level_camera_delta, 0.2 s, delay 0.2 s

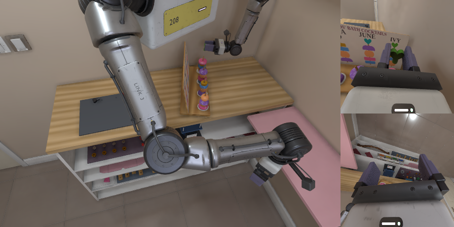R 317 598 272, 0 100 0, -73 0 -69, 94. L 229 625 1076, -100 -3 7, 7 1 100, 30. Base. Camera 1679, 1 76 65, 100 -1 0

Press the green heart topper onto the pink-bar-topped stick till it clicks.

R500500500 L500533500501500499491 B500500500
